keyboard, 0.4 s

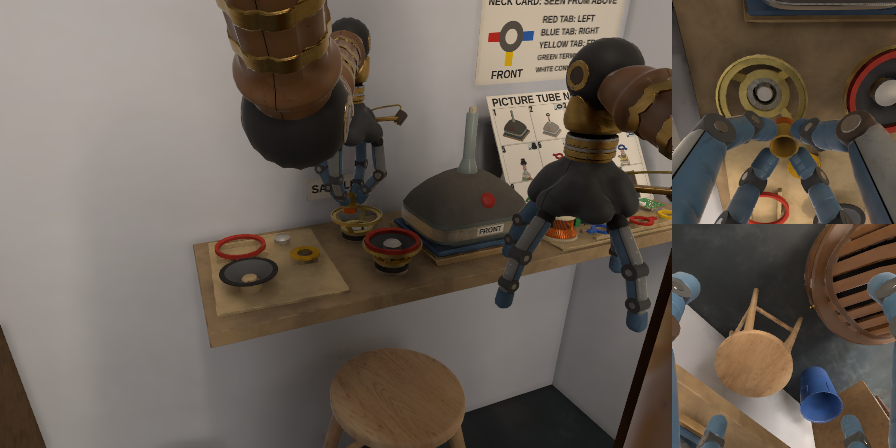R 321 342 579, 0 100 0, -92 0 -40, 195, tips 0 -110 179, 109 0 179, 0 109 179, -109 0 179. L 19 308 869, 0 100 -2, 90 0 -43, 25, tips 0 23 178, 22 0 179, 0 -22 179, -21 0 179. Camera 1180, -1 39 92, 100 2 0

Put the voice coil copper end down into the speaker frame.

L> d12 f12 w28 x15
